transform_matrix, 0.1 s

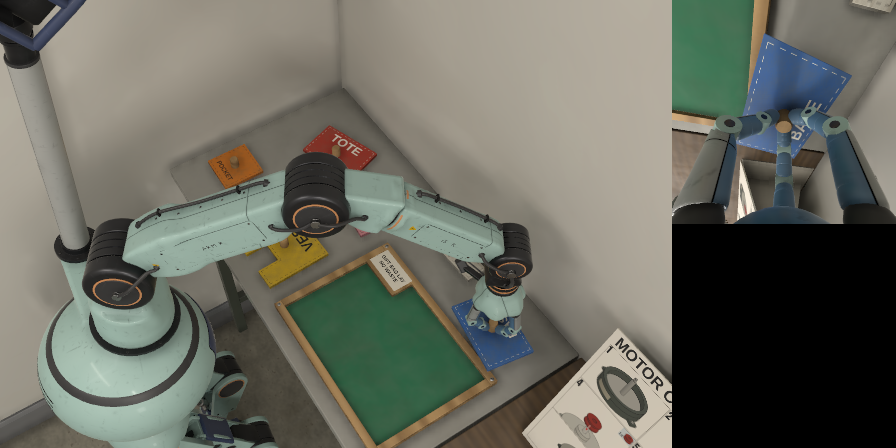R 557 -297 78, 1 -1 -100, 98 -22 1, 13, tips 0 -15 145, 12 8 146, -12 8 146. Base. Camera 15 -823 1425, 23 53 -81, 89 -46 -4
matrix: 0.220 0.976 0.014 0.557 0.976 -0.219 -0.006 -0.297 -0.003 0.015 -1.000 0.078; gripper: 0.013; thumb: 0.000 -0.015 0.145; index: 0.012 0.008 0.146; middle: -0.012 0.008 0.146
base: 0.000 0.000 0.000

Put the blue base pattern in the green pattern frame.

matrix: 0.488 0.873 0.001 0.515 0.873 -0.488 -0.003 -0.252 -0.002 0.003 -1.000 0.084; gripper: 0.019; thumb: 0.000 0.010 0.131; index: -0.019 -0.011 0.121; middle: 0.018 -0.011 0.120
